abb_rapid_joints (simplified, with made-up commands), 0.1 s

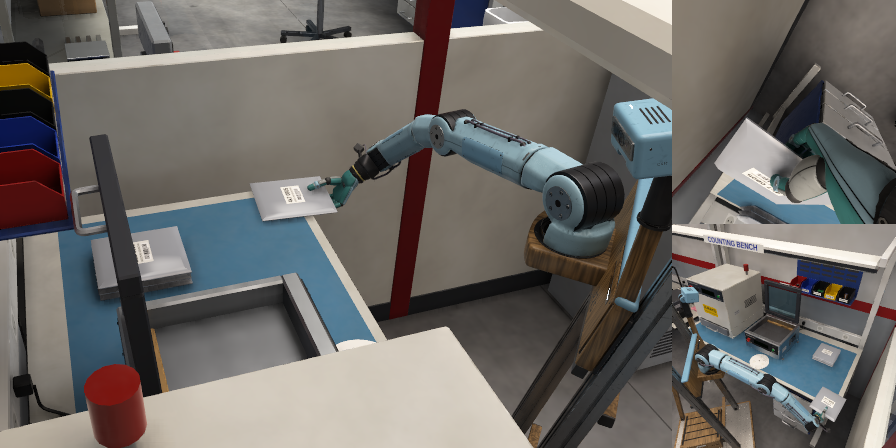R joints 37 93 0 39 68 58 57, 932 -377 859, 76 66 0, 1 0 -100, 18, tips 15 30 125, 21 63 125, 4 63 125, -12 64 122, -28 67 110. Torso joints 805. Camera 185 1244 2016, 31 -75 -58, -91 -41 5
MoveAbsJ [37.4,93.5,-0.3,39.4,67.7,58.3,57.3], v10, fine, tool0;
g_MoveTo 17.6;
Set_thumb [15.2,30.5,124.7];
Set_index [20.8,63.3,125.4];
Set_middle [4.4,62.9,125.4];
Set_ring [-12.4,63.9,121.6];
Set_little [-27.6,67.0,109.5];
Set_torso [804.8];

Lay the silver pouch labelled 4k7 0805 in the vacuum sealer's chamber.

g_MoveTo 0.4;
Set_thumb [15.2,35.5,124.7];
Set_index [20.8,58.3,125.4];
Set_middle [4.4,58.0,125.5];
Set_ring [-12.4,58.9,121.6];
Set_little [-27.6,61.0,109.5];
